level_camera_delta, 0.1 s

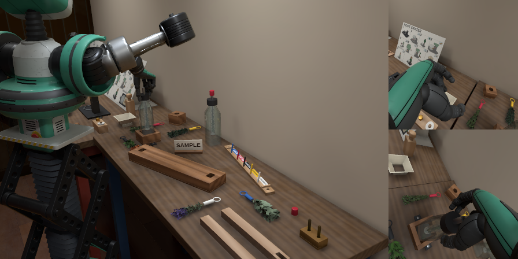R -243 512 1671, 0 100 -2, 38 1 93, 56, tips 14 11 125, 24 81 126, 6 82 126, -10 41 62, -22 40 56. L -441 419 1806, 71 70 -4, -16 11 -98, 32, tips 15 -14 124, 15 -79 126, 7 -43 74, -10 -40 66, -21 -39 59. Base. Camera 724, -2 38 93, 100 4 0

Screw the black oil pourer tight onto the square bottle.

R501499499501451501502t500499500i500501500m500501500r500500502l500500501 L501500500500500500499t500500500i500499500m500500500l500500500 B500500500
